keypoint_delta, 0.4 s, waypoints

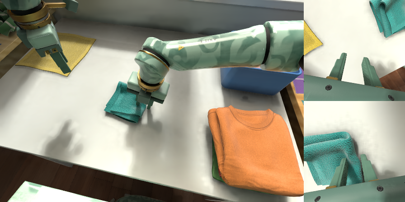R -27 429 265, -17 98 5, 94 18 -28, 28. L -251 298 316, 0 100 -1, 48 -1 -88, 34. Base. Head 12 57. Camera 449, 0 84 54, 100 0 0

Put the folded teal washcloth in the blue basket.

R495503502517503494487497503 L500500501 B500500500
